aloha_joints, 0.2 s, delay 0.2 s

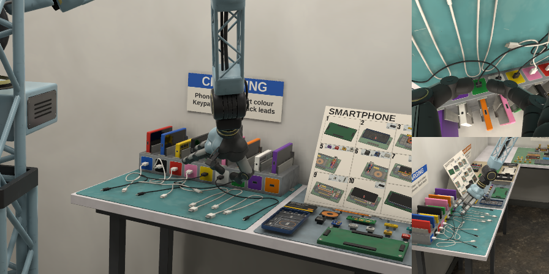R joints 65 58 25 106 -68 -6 -48, 654 -439 65, 56 1 -83, 39 88 27, 18, tips 0 -22 158, 30 125 157, 0 20 160, -30 125 157. Torso joints 645. Camera -938 -542 495, 97 10 -20, 12 -99 5
[1.135, 1.019, 0.442, 1.858, -1.180, -0.113, -0.844, 0.12, 0.000, -0.022, 0.158, 0.030, 0.125, 0.157, 0.000, 0.020, 0.160, -0.030, 0.125, 0.157, 0.645]

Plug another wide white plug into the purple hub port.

[1.227, 1.000, 0.584, 1.895, -0.972, 0.174, -0.568, 0.12, 0.000, -0.022, 0.158, 0.030, 0.124, 0.157, 0.000, 0.020, 0.161, -0.030, 0.125, 0.157, 0.645]
